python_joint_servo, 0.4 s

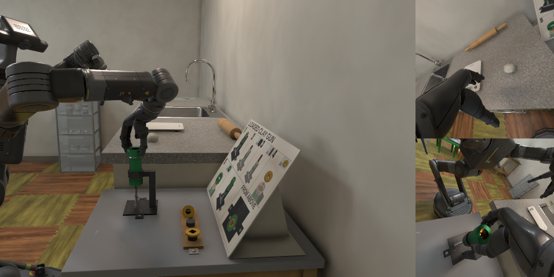R joints -21 114 31 84 146 -99 -103, 398 -418 190, 0 -1 -100, -37 93 -1, 46, tips 14 15 125, 24 75 125, 6 76 125, -10 41 65, -22 39 59. L joints 131 18 -83 107 86 -96 89, 437 -11 282, 0 0 -100, -100 0 0, 96, tips 15 12 123, 21 -106 124, 4 -106 125, -13 -107 122, -28 -104 102. Torso joints 178. Camera 157 -1300 437, 47 85 -23, 88 -48 3
right.servo_j([-0.369, 1.987, 0.533, 1.458, 2.546, -1.733, -1.792])
right.gripper.move(0.046)
right.move_thumb(0.014, 0.015, 0.125)
right.move_index(0.024, 0.075, 0.125)
right.move_middle(0.006, 0.076, 0.125)
right.move_ring(-0.010, 0.041, 0.065)
right.move_little(-0.022, 0.039, 0.059)
left.servo_j([2.291, 0.315, -1.455, 1.871, 1.509, -1.679, 1.548])
left.gripper.move(0.096)
left.move_thumb(0.015, 0.012, 0.123)
left.move_index(0.021, -0.106, 0.124)
left.move_middle(0.004, -0.106, 0.125)
left.move_ring(-0.013, -0.107, 0.122)
left.move_little(-0.028, -0.104, 0.102)
torso.move(0.178)

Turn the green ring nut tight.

right.servo_j([0.095, 1.621, 0.401, 1.732, 2.170, -1.472, -0.865])
right.gripper.move(0.028)
right.move_thumb(0.016, 0.033, 0.121)
right.move_index(0.023, 0.067, 0.124)
right.move_middle(0.006, 0.068, 0.123)
right.move_ring(-0.010, 0.041, 0.062)
right.move_little(-0.021, 0.039, 0.057)
left.servo_j([2.290, 0.315, -1.456, 1.869, 1.509, -1.679, 1.546])
